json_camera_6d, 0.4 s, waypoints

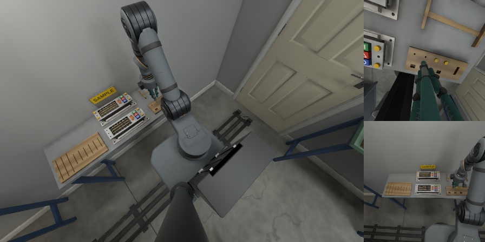R -193 -172 870, 0 43 90, -19 -89 42, 21. Base. Camera 799, 0 -42 -91
{"arm": {"position": [-0.193, -0.172, 0.870], "rotation": [-0.982, 0.169, -0.084, -0.189, -0.888, 0.420], "gripper": 0.021}, "base": [0.000, 0.000, 0.000]}

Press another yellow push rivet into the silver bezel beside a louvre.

{"arm": {"position": [-0.166, -0.194, 0.920], "rotation": [-0.980, 0.180, -0.082, -0.198, -0.889, 0.412], "gripper": 0.021}, "base": [0.000, 0.000, 0.000]}
